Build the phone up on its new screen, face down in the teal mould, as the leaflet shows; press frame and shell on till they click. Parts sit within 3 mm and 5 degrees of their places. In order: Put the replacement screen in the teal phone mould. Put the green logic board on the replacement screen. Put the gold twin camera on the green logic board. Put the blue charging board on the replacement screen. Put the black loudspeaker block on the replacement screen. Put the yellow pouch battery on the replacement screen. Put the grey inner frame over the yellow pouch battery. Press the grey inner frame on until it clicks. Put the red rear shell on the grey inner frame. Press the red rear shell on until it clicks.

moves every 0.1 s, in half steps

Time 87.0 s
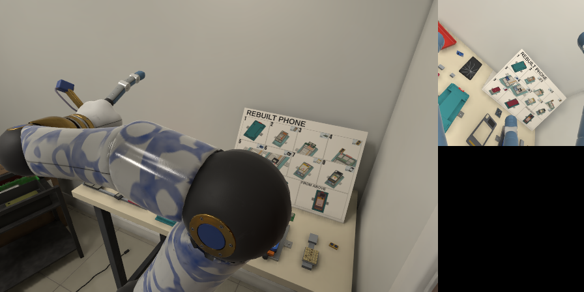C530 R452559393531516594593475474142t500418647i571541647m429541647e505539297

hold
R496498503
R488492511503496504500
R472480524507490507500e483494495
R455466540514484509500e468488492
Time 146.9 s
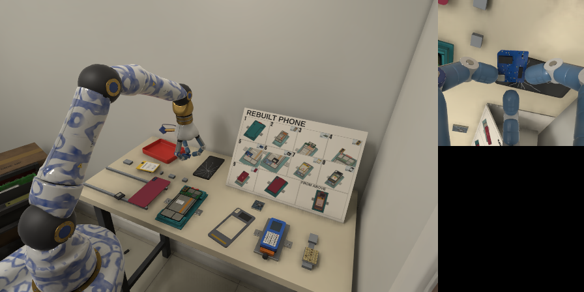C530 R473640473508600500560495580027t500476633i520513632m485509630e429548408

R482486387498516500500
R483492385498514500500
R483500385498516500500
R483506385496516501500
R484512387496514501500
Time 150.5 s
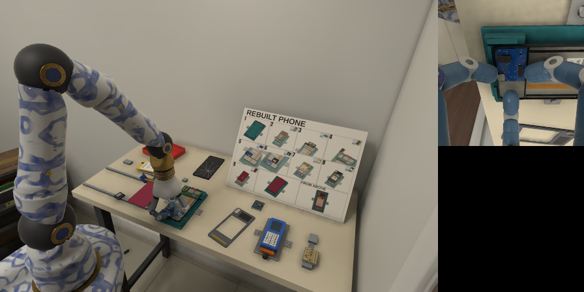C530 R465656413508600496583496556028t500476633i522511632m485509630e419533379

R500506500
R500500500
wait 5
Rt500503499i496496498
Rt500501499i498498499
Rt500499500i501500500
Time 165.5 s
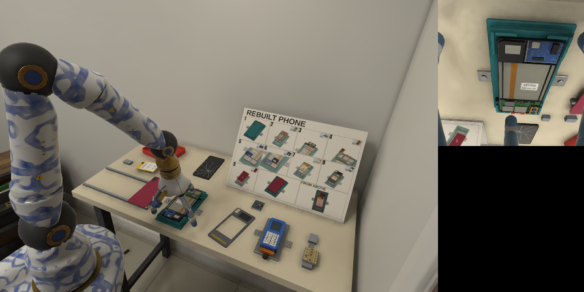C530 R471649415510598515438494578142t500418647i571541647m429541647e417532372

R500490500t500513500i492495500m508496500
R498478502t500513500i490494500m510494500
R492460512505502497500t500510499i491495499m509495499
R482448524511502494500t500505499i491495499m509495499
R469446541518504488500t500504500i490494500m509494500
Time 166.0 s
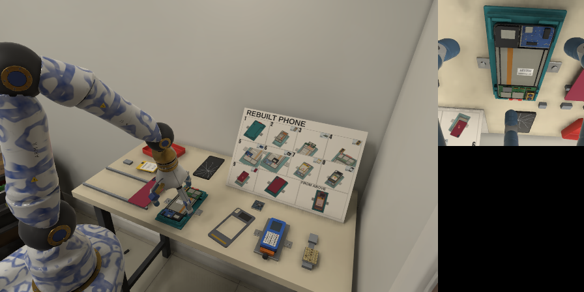C530 R469642418512598518439493579117t500434646i558533647m442534647e412531366

R460450553526508487500t500504500i489494500m510494500
R453458562533510489500t500505500i489494500m510494500
R450468567535510491500t500507500i490494500m510494500
R449478569536510497500t500508500i490494500m510494500
R447484572535508501500t500508500i490494500m510494500
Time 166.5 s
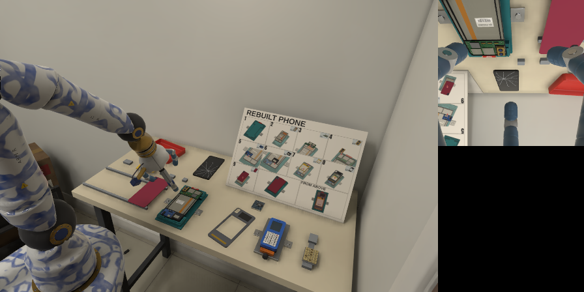C530 R458632435523588542444477580088t500443646i542524647m456525647e402531355

R448488576529508511500t500508500i496497500m505497500
R444492578520510518500t500509500i496498500m504498500
R443498583511510522500t500509500m504498500
R443502583503508526500t500503500i494497499m506497499
R447506582491508528500t500515498i478488494m522488494
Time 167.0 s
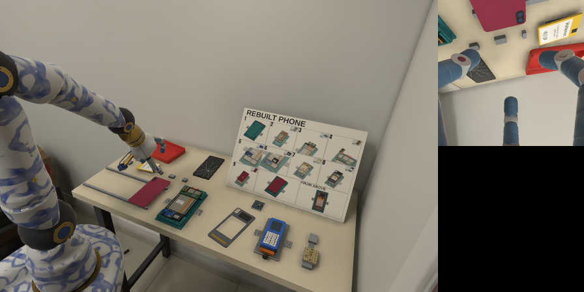C530 R443630455515584552457458580068t500455646i535520646m465520647e406530362

R449510580479508529500t500504500i500499500m501500500
R452516575471510526500t500511498i493496498m508495498
R455522570466510523500t500497501i511506503m490506503
R458530567463510520500
R460536567462508516500
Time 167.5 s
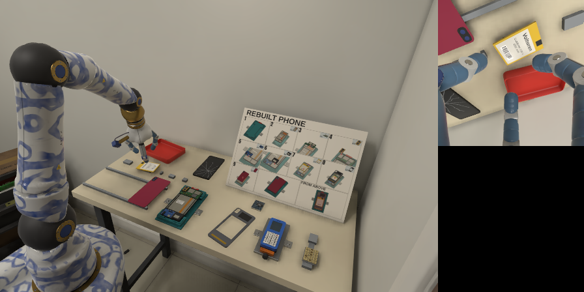C530 R430635473499596527473474592058t500462646i532518646m469518646e415535387

R463544560464508511500m496502500
R467552549469506508500
R476554535479504506500
R488550521489502504500
R496536509496502501500
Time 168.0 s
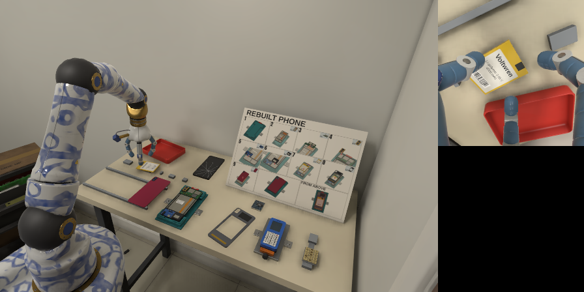C530 R423648484492600503478496598065t500460647i535520647m465521647e418547411

R499522504
R498510500
R500504498
hold
hold
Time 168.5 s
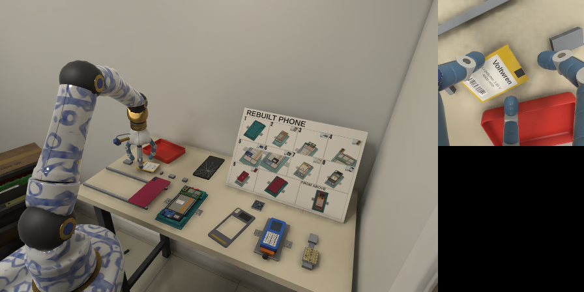C530 R422651485493600503479496598065t500460647i535520647m465521647e418548413

hold
R501502504
R501508506
R503510504
R502510502
R500510500
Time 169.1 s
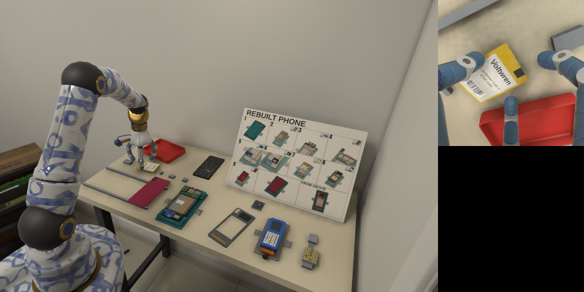C530 R423653485493600503479496598065t500460647i535520647m465521647e419549414

R500510500
R500508498
hold
hold
Rt500501500i498499500m501499500
Rt500505500i495497500m504497500
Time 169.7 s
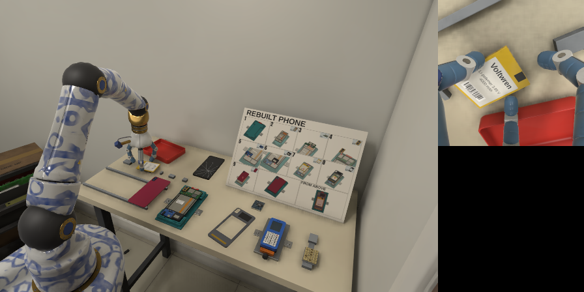C530 R423655485493600503479496598065t500460647i535520647m465521647e419550414

hold
Rt500505500i495497500m504498500
Rt500505500i496498500m504497500
R498502500m504497500
Rt500501500m501499500
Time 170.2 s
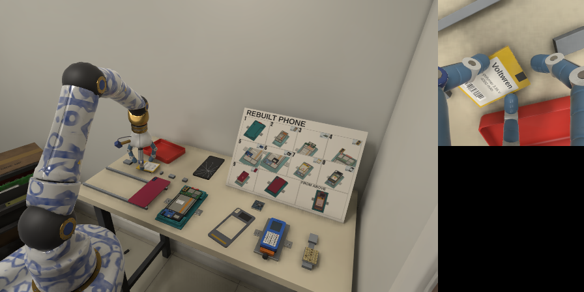C530 R423654485493600503479496598053t500466647i528516647m468519647e419550414

R498504500498500502500t500504499i495497498m506496498
Rt500507498i492495497m509494497
R500502500
R500502500500500500500
hold
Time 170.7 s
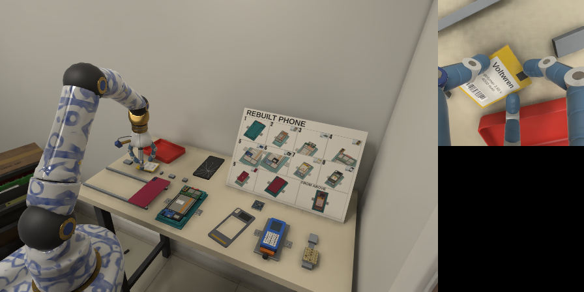C530 R422654485492600502479496598046t500466646i520512644m470520646e419550415

R500500500
R502488498
R507472493500502500500
R524454475500514500500
R542446457500528500500
